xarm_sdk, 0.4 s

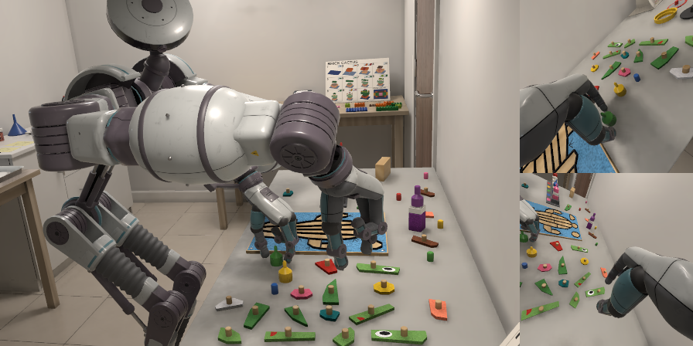R 743 -675 193, 0 0 -100, 62 78 0, 25, tips 21 26 154, 23 89 155, 9 54 93. L 548 -356 27, 0 0 -100, -93 38 0, 25, tips 21 -26 153, 22 -90 154, 9 -54 93. Base. Camera 766 -1417 557, -21 93 -29, 98 20 -8
right.set_servo_cartesian([742.8, -674.9, 193.3, 179.7, 0.0, 141.5])
right.set_gripper_position(179)
right.move_thumb(21.2, 26.2, 153.5)
right.move_index(22.5, 89.4, 154.6)
right.move_middle(8.6, 54.0, 92.8)
left.set_servo_cartesian([548.0, -356.4, 26.9, -180.0, 0.2, -112.2])
left.set_gripper_position(181)
left.move_thumb(21.2, -26.3, 153.1)
left.move_index(21.9, -89.8, 154.5)
left.move_middle(8.7, -54.2, 92.8)
base.move(0.0, 0.0, 0.0)

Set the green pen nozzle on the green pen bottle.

right.set_servo_cartesian([742.8, -675.0, 193.2, 179.7, 0.0, 141.5])
right.move_thumb(21.1, 25.7, 153.0)
right.move_index(23.1, 89.2, 154.6)
right.move_middle(8.6, 54.1, 93.0)
left.set_servo_cartesian([548.4, -356.4, 25.8, -179.8, 0.2, -112.2])
left.set_gripper_position(145)
left.move_thumb(21.2, -31.3, 153.1)
left.move_index(22.5, -85.3, 154.5)
left.move_middle(8.6, -54.6, 92.6)
base.move(-0.1, 0.0, 0.0)
